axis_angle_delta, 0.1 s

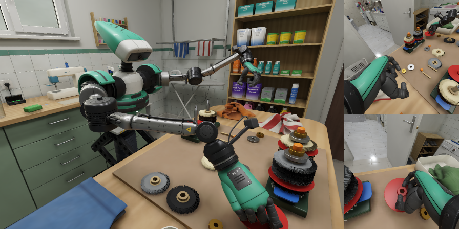R 770 -370 59, 32 26 -91, 65 -76 1, 14, tips 17 26 107, 17 66 108, 6 44 65, -9 40 58, -21 41 52. L 644 222 230, -23 -36 -91, -83 55 -1, 24, tips 16 -20 107, 16 -74 108, 6 -43 74, -10 -40 66, -21 -39 60. Base. Camera 734 -709 413, -46 82 -35, 88 48 -3

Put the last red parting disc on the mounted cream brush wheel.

right position: -2.5 4.6 1.6; rotation: 0.17 -0.10 0.98 2.6; gripper: 0.0; thumb: 0.0 0.8 -0.3; index: 0.1 -0.8 -0.3; middle: 0.0 0.0 -0.2; ring: -0.1 0.1 -0.1; little: 0.0 0.0 -0.1
left position: 0.0 0.0 0.0; gripper: 2.4; thumb: 0.1 0.0 0.0; index: 0.0 0.0 0.0; middle: 0.0 0.0 0.0; ring: 0.0 0.0 0.0; little: 0.0 0.0 0.0
base: 0.0 0.0 0.0
